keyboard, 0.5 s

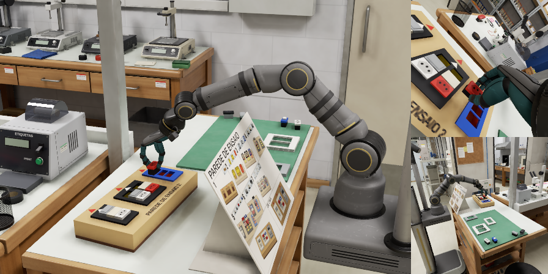R -156 678 1456, 3 100 0, -94 2 33, 19, tips 13 24 104, 17 55 105, 3 55 105. Base. Camera 793, 0 38 93, 100 0 0

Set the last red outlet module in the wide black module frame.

> a47 f11 s61 e4 x15
